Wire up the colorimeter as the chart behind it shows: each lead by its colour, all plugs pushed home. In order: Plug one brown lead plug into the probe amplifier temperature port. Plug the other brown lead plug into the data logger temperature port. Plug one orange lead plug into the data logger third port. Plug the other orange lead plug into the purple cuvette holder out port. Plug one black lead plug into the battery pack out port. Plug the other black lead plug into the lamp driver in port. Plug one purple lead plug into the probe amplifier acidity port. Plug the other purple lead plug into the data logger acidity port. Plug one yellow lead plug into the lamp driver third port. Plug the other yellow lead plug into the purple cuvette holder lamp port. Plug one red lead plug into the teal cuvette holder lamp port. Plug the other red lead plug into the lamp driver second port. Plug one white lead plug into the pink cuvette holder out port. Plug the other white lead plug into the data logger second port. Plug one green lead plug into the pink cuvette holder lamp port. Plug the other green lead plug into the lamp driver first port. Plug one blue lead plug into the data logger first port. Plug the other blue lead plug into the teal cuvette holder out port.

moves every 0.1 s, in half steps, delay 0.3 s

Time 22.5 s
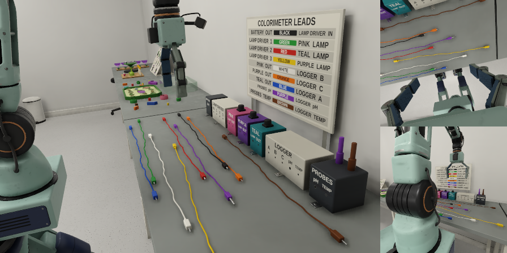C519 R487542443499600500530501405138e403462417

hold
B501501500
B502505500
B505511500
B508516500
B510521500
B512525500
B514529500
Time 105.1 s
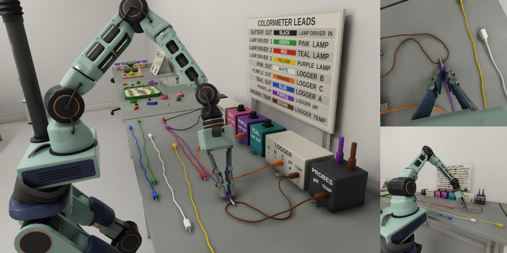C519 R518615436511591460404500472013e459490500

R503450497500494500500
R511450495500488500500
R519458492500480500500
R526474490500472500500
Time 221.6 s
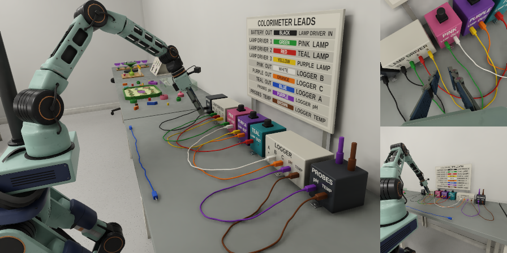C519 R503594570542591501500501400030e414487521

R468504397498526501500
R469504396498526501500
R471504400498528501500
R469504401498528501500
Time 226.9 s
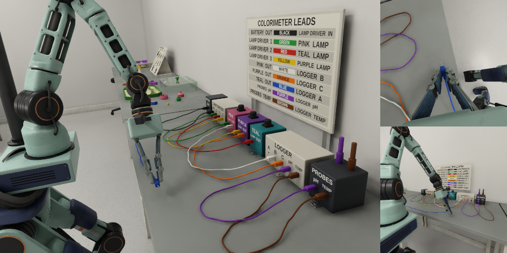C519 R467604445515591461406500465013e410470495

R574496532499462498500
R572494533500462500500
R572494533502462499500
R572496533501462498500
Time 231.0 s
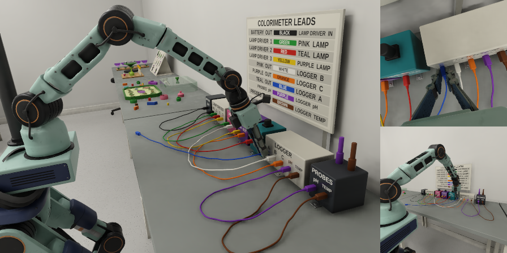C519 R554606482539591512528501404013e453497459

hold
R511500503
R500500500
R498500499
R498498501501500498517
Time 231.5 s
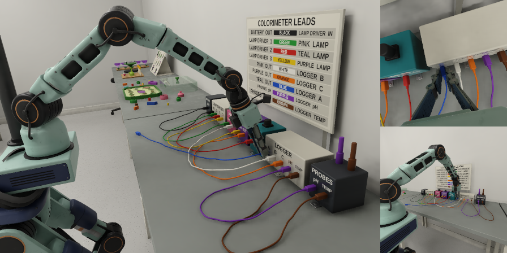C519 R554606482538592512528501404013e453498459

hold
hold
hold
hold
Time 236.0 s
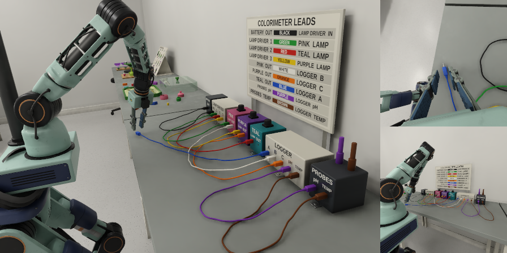C519 R429606574472590533577501564030e447491480

R501520504500498500500
R501530504
R501532502
R500528500
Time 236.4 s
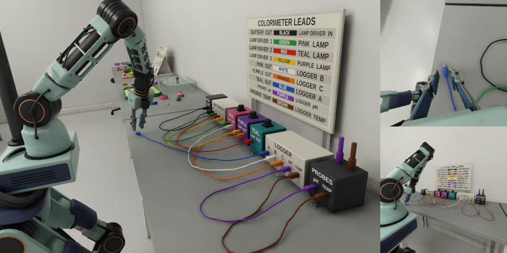C519 R429608574472590533577501564030e448492481

R500520500
R500512500
R500508500500500500490
R500508500500500500490
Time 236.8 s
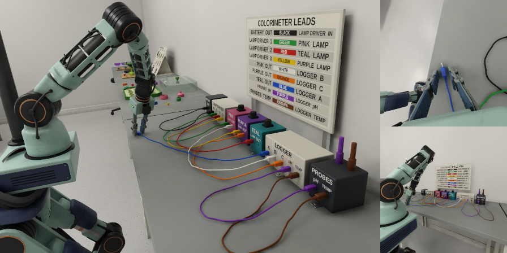C519 R429614575472590532576501565030e450495484

R500508500500500500490
R500506500500500500477
hold
hold
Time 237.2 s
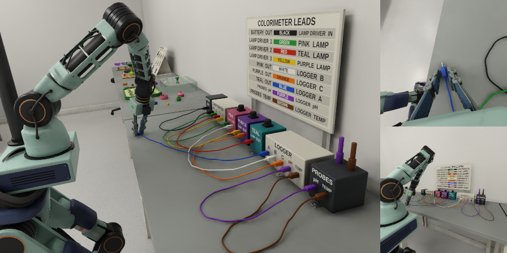C519 R429614575472590533576500565020e450496484

hold
hold
hold
hold
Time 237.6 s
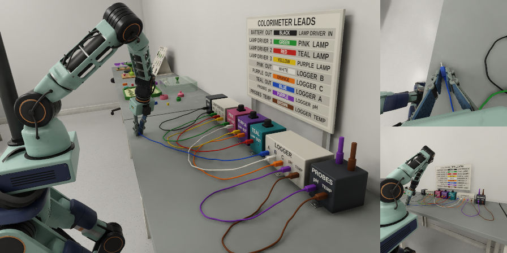C519 R429614575472590533576500565013e450496484

R500496500
R500484500
R504462499500502500500
R510448493500504500500
R524450482500512500500
R540460474500520500500
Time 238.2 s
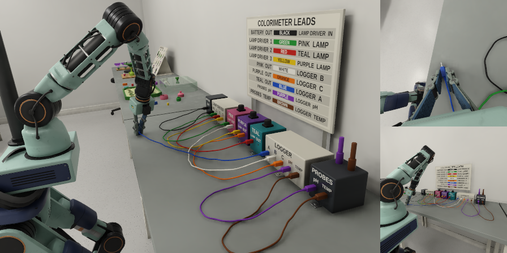C519 R429613575472590533576501565013e450495483

R558476462500528500500
R570488454500534500500
R577496448500538500500
R577498448500538500500
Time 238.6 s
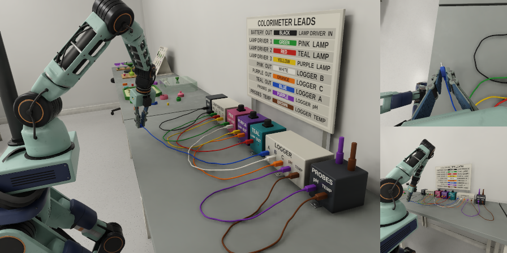C519 R433604572475590534581500559013e445488475

R575498449500538500500
R576496446500540500500
R575496449498538501500
R577496448498538499500
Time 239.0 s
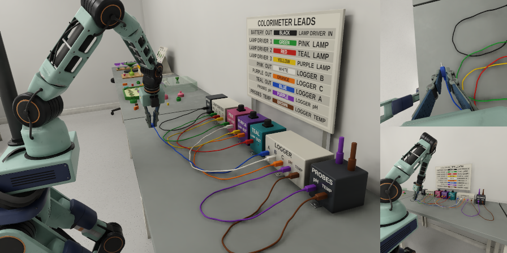C519 R451601561485590541594500533013e441484466

R577498448499538498500
R577498448499538498500
R575496449500538500500
R577496448500538500500
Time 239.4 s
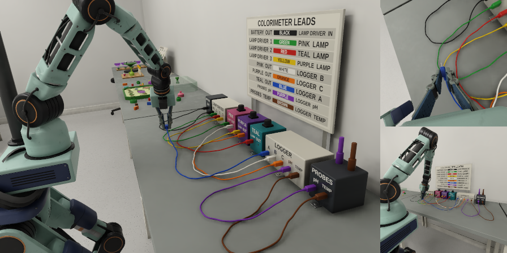C519 R468600550498590543600501504013e437481460

R577496448499538498500
R575496449498538499500
R575496449498538501500
R576496446500538500500
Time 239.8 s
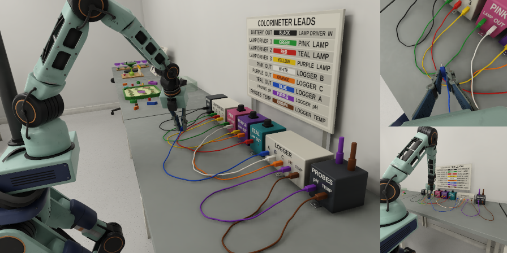C519 R485600538510590542597501475013e435480457

R576496446499538498500
R577496448499538498500
R577496448499540498500
R574496447500538500500
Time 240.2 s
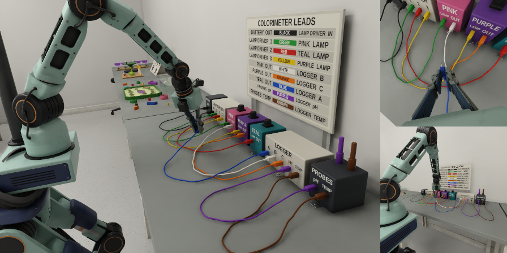C519 R502599527521591537586501448013e435479458

R574496447500538500500
R573500449499538498500
R564504456499536498500
R554510463499530498500
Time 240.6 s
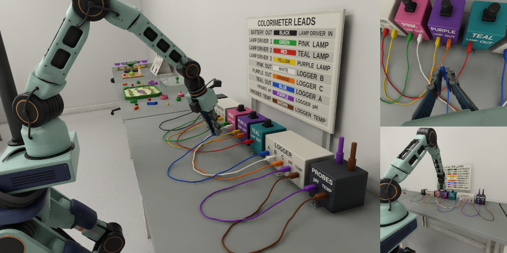C519 R519598515531591529567501426013e437480461

R545518468499526498500
R534522473499524498500
R525524480498520499500
R520522484498516501500
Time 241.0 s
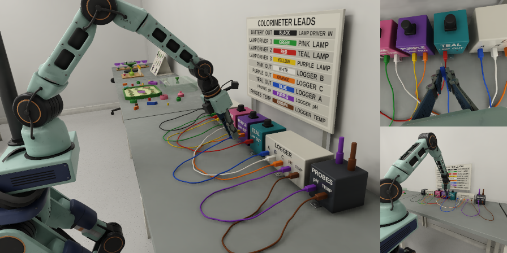C519 R533599505537591520545501411013e441484466

R516516489500512500500
R508508493500508500500
R503504497
hold
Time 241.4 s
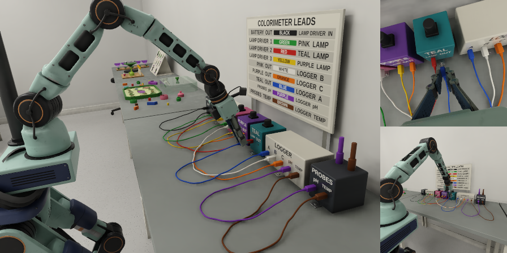C519 R539604501540591513531501405013e445487471

hold
hold
R503500497
R509502495
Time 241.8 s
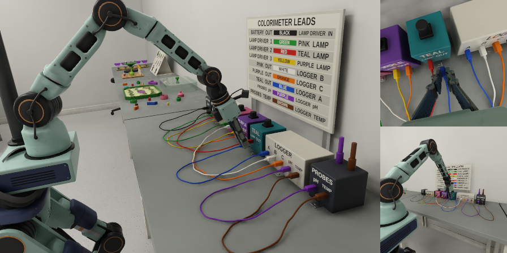C519 R540606500540591512527501404013e445488472

R515504494
R517504493
R518500497
R517500501
R518500505
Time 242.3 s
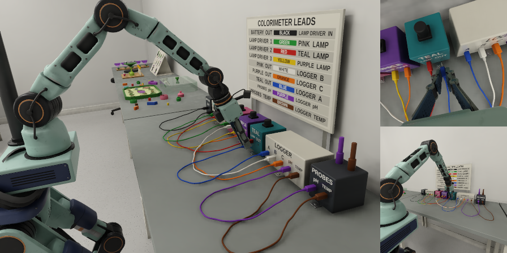C519 R542606499540591512528501404013e447489471

R521500506
R523500506
R525500507501500498500
R527500507
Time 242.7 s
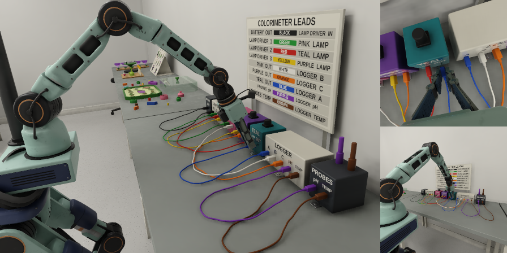C519 R546606499540591512527501404013e449492471

R525500507
hold
hold
R511500503
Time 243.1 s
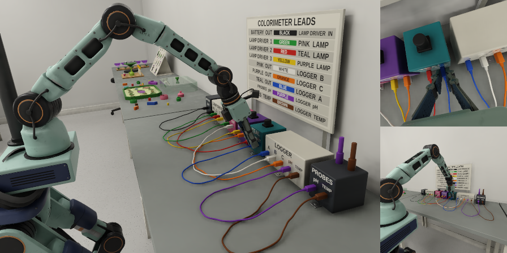C519 R549606500539591512527501404013e451494472

R500500500
R498498499
R498498499500500500517
R500498500500500500500
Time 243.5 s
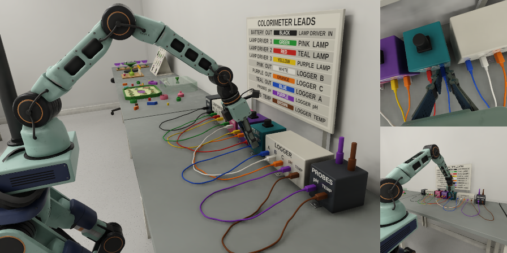C519 R549606500538592512527501404013e451494472

hold
hold
hold
hold
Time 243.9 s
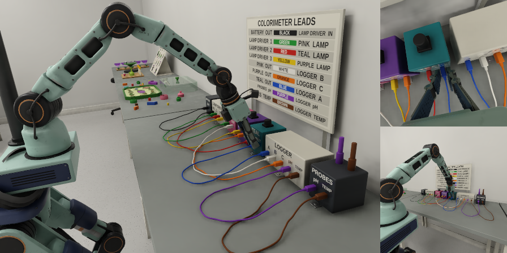C519 R549606500540591512527501404025e450493472

R496492499
R491482497
R482466495
R475452493
R464436490
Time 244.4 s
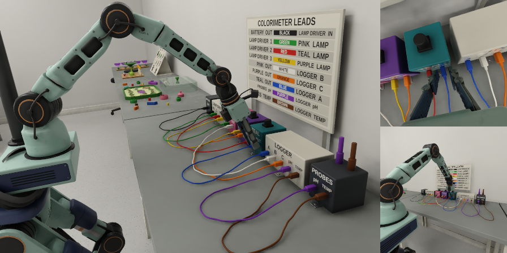C519 R548606500540591512527501404030e450493471

R454432486500500500530
R445430485
R439430483
R434430482
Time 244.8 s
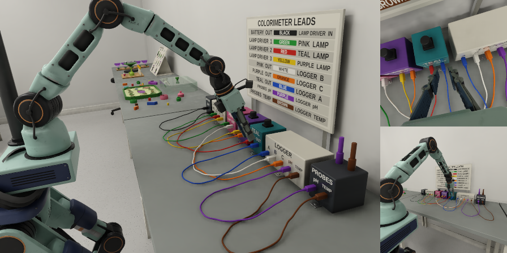C519 R543595498540591512527501404030e442485470

R434432482
R439438483
R446446487
R464464490
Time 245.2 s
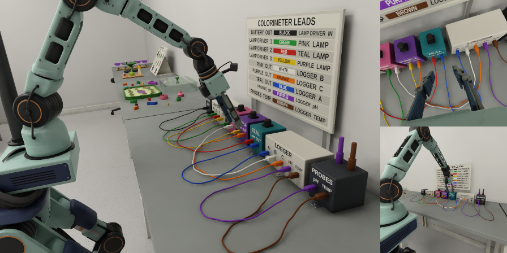C519 R531582495541590512527501404057e427473467

R477478494
hold
R498498501
hold
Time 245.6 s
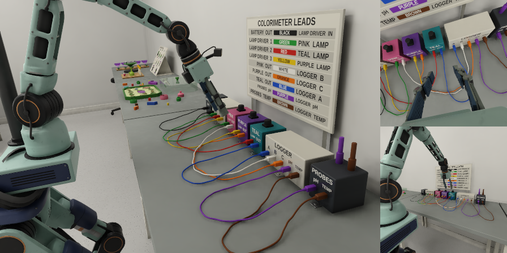C519 R518568491541590512527501404060e412466466

hold
hold
hold
hold
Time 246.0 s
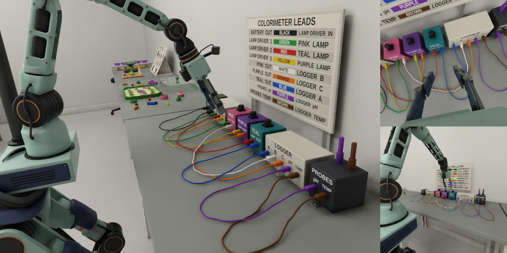C519 R517567491541591512528501404060e411466466

hold
hold
hold
hold
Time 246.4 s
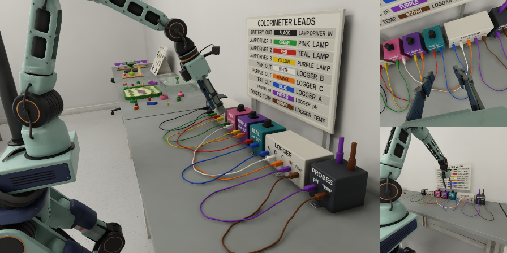C519 R517567491540591512528501404060e411466466

hold
hold
hold
hold
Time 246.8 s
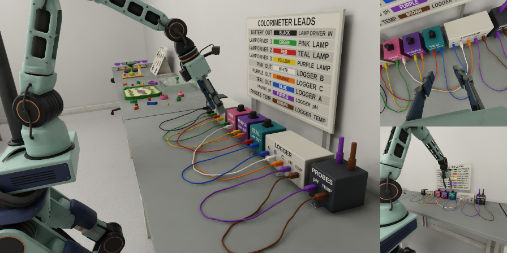C519 R517567491540591512528501404060e411466466

done
